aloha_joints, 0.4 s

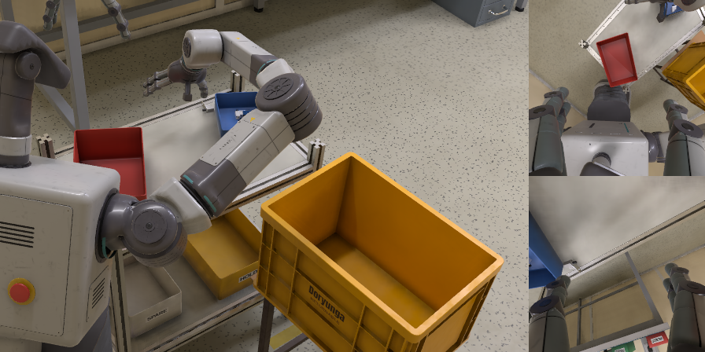R joints -32 142 50 84 -56 43 100, 792 -132 781, 37 36 -86, -38 90 21, 126, tips 0 -75 145, 12 74 147, -12 74 146. L joints 164 9 -87 66 -49 115 -22, 489 -41 1132, 0 0 -100, 0 -100 0, 126, tips 0 75 145, 12 -74 147, -12 -74 147. Torso joints 30. Camera -649 -521 1879, 73 7 -68, 17 -98 7
[2.869, 0.155, -1.525, 1.147, -0.855, 2.011, -0.392, 1.00, 0.000, 0.075, 0.145, 0.012, -0.074, 0.147, -0.012, -0.074, 0.147, -0.560, 2.483, 0.866, 1.462, -0.972, 0.753, 1.740, 1.00, 0.000, -0.075, 0.145, 0.012, 0.074, 0.147, -0.012, 0.074, 0.146, 0.030]

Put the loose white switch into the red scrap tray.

[2.872, 0.153, -1.524, 1.144, -0.854, 2.013, -0.392, 1.00, 0.000, 0.075, 0.145, 0.012, -0.074, 0.147, -0.012, -0.074, 0.147, -0.646, 2.491, 0.894, 1.410, -1.006, 0.646, 1.709, 1.00, 0.000, -0.076, 0.145, 0.012, 0.074, 0.147, -0.012, 0.074, 0.146, 0.030]
